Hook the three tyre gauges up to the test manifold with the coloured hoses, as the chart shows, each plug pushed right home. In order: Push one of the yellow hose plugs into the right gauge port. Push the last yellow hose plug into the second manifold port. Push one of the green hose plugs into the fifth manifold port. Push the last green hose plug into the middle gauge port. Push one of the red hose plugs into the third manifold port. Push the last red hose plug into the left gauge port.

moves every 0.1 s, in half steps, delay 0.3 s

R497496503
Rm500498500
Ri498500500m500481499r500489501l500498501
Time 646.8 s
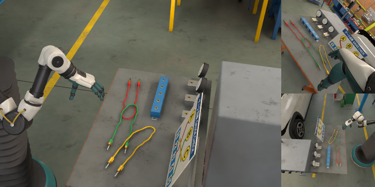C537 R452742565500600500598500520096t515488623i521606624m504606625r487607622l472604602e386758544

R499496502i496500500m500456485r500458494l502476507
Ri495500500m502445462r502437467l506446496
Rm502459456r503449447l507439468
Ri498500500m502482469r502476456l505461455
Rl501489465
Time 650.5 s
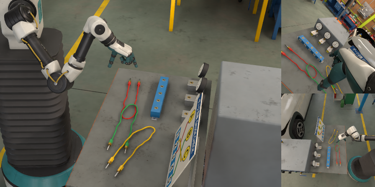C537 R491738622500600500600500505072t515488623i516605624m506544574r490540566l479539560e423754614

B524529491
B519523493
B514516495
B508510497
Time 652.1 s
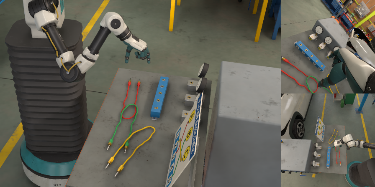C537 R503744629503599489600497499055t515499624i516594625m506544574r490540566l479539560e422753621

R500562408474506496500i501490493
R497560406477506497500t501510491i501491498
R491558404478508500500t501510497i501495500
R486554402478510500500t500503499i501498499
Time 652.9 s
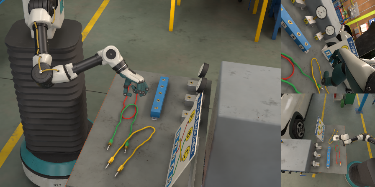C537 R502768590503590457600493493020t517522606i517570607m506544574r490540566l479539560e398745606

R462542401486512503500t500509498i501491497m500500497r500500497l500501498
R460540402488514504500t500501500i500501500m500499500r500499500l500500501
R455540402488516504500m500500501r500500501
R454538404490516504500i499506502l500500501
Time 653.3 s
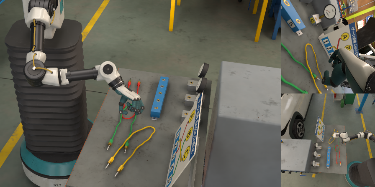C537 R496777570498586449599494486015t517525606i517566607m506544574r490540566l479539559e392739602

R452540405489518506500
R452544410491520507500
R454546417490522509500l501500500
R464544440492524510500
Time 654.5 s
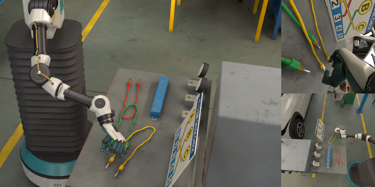C537 R479797534474577442591500459015t517525606i517568607m506544574r490540566l479539559e398748609

R498492506
hold
hold
hold
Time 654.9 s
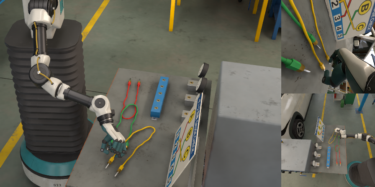C537 R478796534474577442591500459015t517525606i517568607m506544574r490540566l479539559e398748608

R500512500
R501526496497502501500
R499534497
R500530500
R499522502
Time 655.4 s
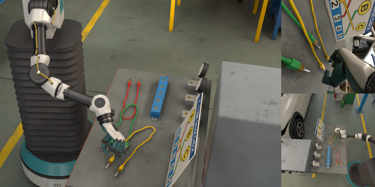C537 R478798534474577442591500459016t517525606i517568607m506544574r490540566l479539559e400750610

R499514502
hold
R497502503
hold
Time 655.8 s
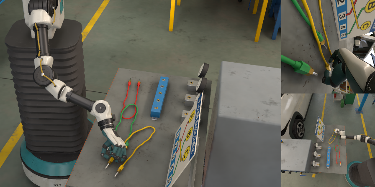C537 R479804533473576441591500458015t517525606i517568607m506544574r490540566l479539559e402753613

Rt501505501i501496501
hold
Rt501504500i501495500
R497502503i500495500
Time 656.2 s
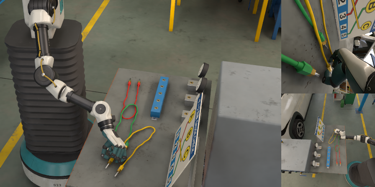C537 R479804533473576441591500458015t517526606i517568607m506544574r490540566l479539559e402753613

Rt500501500i500495500
Rt500502500i500495500
Rt500503500i500495500
Rt501503500i501495500
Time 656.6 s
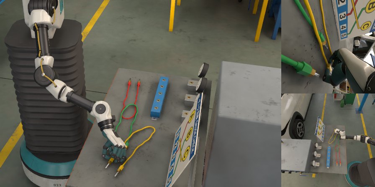C537 R479804533473576441591500458008t517530606i518563608m506544574r490540566l479539559e402753613

Rt501499500i500500501
Rt501505497i501494497m500500499r500500498l500500499
Rt502513493i503488493m500500497r500500497l500500497
Rt502518490i503483489
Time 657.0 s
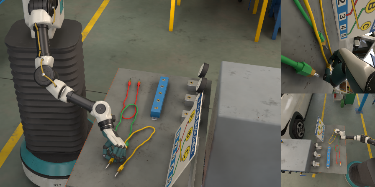C537 R479804533473576441591500458005t517532607i518560608m506543574r490540566l479539559e402753613

R497500503t502516491i503484491m500500497r500500497l501500497
R497494503t502517491i501483491m500500497r500500497
R497484503m500500497l501501498
R497466501t502515492i503485492m500500497r500500497l500500498
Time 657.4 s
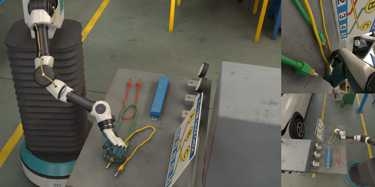C537 R479804533473576441591500458002t518534605i520558606m506544571r490540563l479539556e402753613

R499452504t501511494i502489494m500500497l500500498
R499442502t500507496i501493496m500500497r500501497l500500498
R499444502m500500497r500501497l500501498
R499460502m500500497
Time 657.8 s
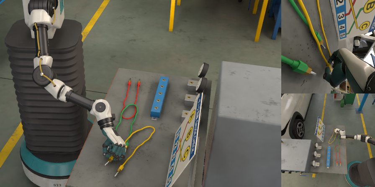C537 R479799533473576441591500458002t519534606i519558607m506544567r490540560l479540554e400750610

Rm500501498r500501498l500501499
hold
hold
R501482503504502491500m500501499r499502499l500501499
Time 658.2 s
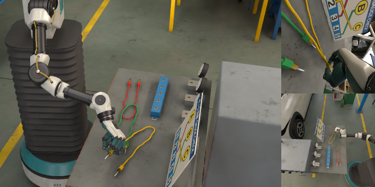C537 R479792533473576441591500458002t518534606i519558607m506544564r490541557l478541552e398746607

R505468504506502481500
R519452507507504471500
R533450513510506465500
R551450518511506461500
R561456525511506461500
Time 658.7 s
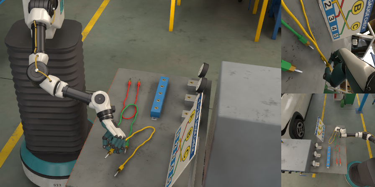C537 R480789534478579443590494457003t518534606i519558607m506545563r490543556l478542551e395741603

R570460530513508462500
R572468535515508463500
R574472541515508463500
R575478545515508463500
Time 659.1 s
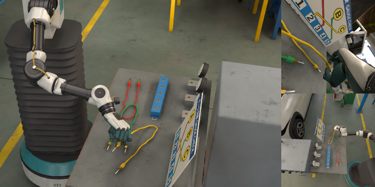C537 R491781537497587450584475452003t518534606i519558607m506545562r490543556l478542551e397741604

R577482550517510464500
R575488554519510464500
R571492559519510464500
R568494562519510464500
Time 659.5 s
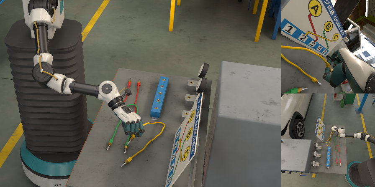C537 R506776545516590459573461444003t518534606i519558607m506545562r490543556l478542551e407748610

R564496567520510465500
R563498568522510468500
R562500572522510468500
R561504574524510467500
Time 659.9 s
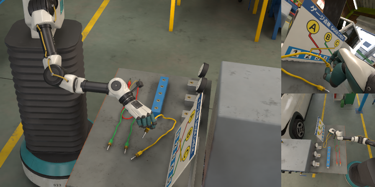C537 R521775557535589469559454434003t518534606i519558607m506545562r490543556l478542551e416755619

R559504573523510468500
R557504572525510469500
R556504574525510469500
R555506574527510470500
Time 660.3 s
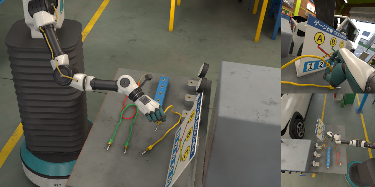C537 R534776571552583480544454423003t518534606i519558607m506545562r490543556l478542551e424759630

R555506572527510470500
R553504567528510473500
R552504564530510473500
R549504561530510473500
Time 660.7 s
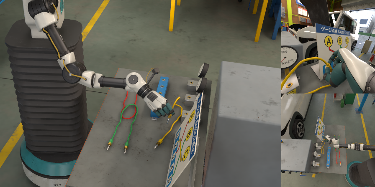C537 R546778585566574490530461413003t518534606i519558607m506545562r490543556l478542551e432761640

R545504555530510473500
R540504546530508473500
R535504538530508473500
R529504529529508475500
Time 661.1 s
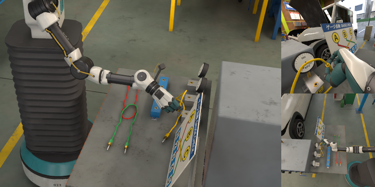C537 R556779598578562498518475405003t518534606i519558607m506545562r490543556l478542551e439760649

R520504521528506479500
R511502511522506483500
R502498505513504490500
R499496502
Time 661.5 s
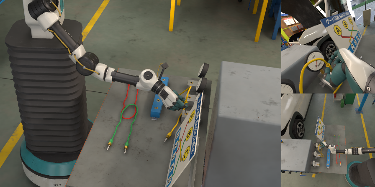C537 R564780604588548504509492401003t518534606i519558607m506545562r490543556l478542551e444757652

hold
hold
hold
hold
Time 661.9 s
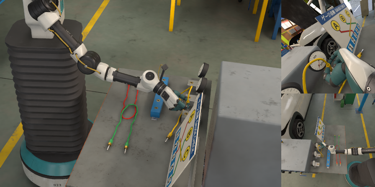C537 R565780605590542506507500400003t518534606i519558607m506545562r490543556l478542551e445757652

hold
R496494500
hold
hold
